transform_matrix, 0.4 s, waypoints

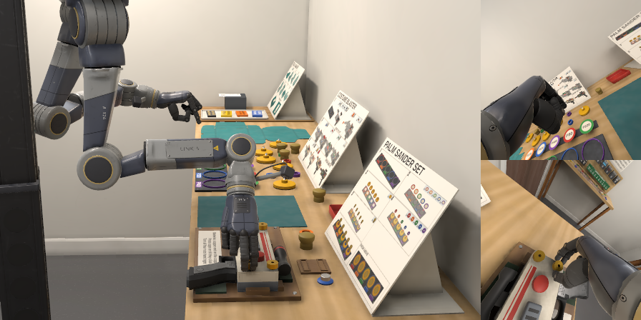R 345 -410 64, 1 0 -100, -30 -95 0, 20, tips 15 29 124, 24 64 125, 6 64 125, -10 41 66, -21 39 59. L 409 277 220, 62 -16 -76, -74 20 -65, 0, tips 21 -44 80, 17 -48 124, 6 -44 74, -10 -40 66, -22 -39 59. Base. Camera -38 -1517 614, 30 91 -27, 95 -31 1
right matrix: 0.955 -0.297 0.013 0.345 -0.297 -0.955 -0.001 -0.410 0.013 -0.003 -1.000 0.064; gripper: 0.020; thumb: 0.015 0.029 0.124; index: 0.024 0.064 0.125; middle: 0.006 0.064 0.125; ring: -0.010 0.041 0.066; little: -0.021 0.039 0.059
left matrix: -0.259 -0.737 0.624 0.409 -0.966 0.201 -0.164 0.277 -0.004 -0.645 -0.764 0.220; gripper: 0.000; thumb: 0.021 -0.044 0.080; index: 0.017 -0.048 0.124; middle: 0.006 -0.044 0.074; ring: -0.010 -0.040 0.066; little: -0.022 -0.039 0.059
base: 0.000 0.000 0.000

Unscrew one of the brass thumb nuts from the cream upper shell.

right matrix: 0.999 -0.040 0.008 0.345 -0.040 -0.999 0.005 -0.410 0.008 -0.006 -1.000 0.065; gripper: 0.002; thumb: 0.016 0.044 0.119; index: 0.023 0.057 0.123; middle: 0.006 0.055 0.122; ring: -0.010 0.041 0.063; little: -0.021 0.039 0.056
left matrix: -0.259 -0.738 0.624 0.409 -0.966 0.201 -0.163 0.276 -0.005 -0.645 -0.764 0.220; thumb: 0.021 -0.044 0.081; index: 0.017 -0.048 0.125; middle: 0.006 -0.044 0.075; little: -0.022 -0.039 0.060
